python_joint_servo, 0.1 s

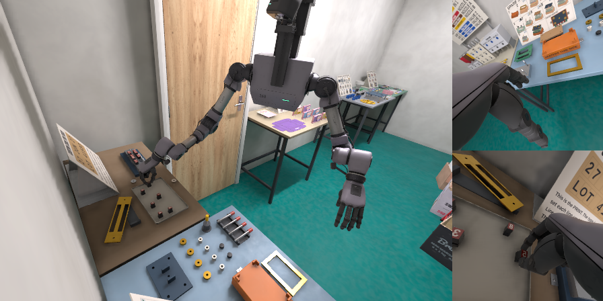R joints 11 22 73 -4 -57 45, 516 -508 36, 0 0 -100, 74 -67 0, 3, tips 14 33 125, 21 59 126, 5 44 73, -11 40 65, -27 38 59. L joints 3 30 117 25 -80 13, 487 386 198, 0 0 -100, -100 0 0, 96, tips 15 12 123, 26 -105 124, 5 -106 125, -16 -106 122, -40 -102 103. Torso joints 594. Base. Camera 1214 162 795, -81 -29 -51, -38 92 8
right.servo_j([0.187, 0.378, 1.283, -0.067, -0.989, 0.783])
right.gripper.move(0.003)
right.move_thumb(0.014, 0.033, 0.125)
right.move_index(0.021, 0.059, 0.126)
right.move_middle(0.005, 0.044, 0.073)
right.move_ring(-0.011, 0.040, 0.065)
right.move_little(-0.027, 0.038, 0.059)
left.servo_j([0.058, 0.528, 2.036, 0.439, -1.397, 0.232])
left.gripper.move(0.096)
left.move_thumb(0.015, 0.012, 0.123)
left.move_index(0.026, -0.105, 0.124)
left.move_middle(0.005, -0.106, 0.125)
left.move_ring(-0.016, -0.106, 0.122)
left.move_little(-0.040, -0.102, 0.103)
torso.move(0.594)
base.move(0.000, 0.000, 0.000)

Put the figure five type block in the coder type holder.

right.servo_j([0.170, 0.412, 1.385, -0.029, -1.075, 0.777])
right.gripper.move(0.000)
right.move_thumb(0.016, 0.043, 0.121)
right.move_index(0.021, 0.049, 0.121)
right.move_middle(0.005, 0.044, 0.071)
right.move_ring(-0.011, 0.040, 0.063)
right.move_little(-0.027, 0.038, 0.057)
left.servo_j([0.058, 0.526, 2.037, 0.438, -1.397, 0.232])
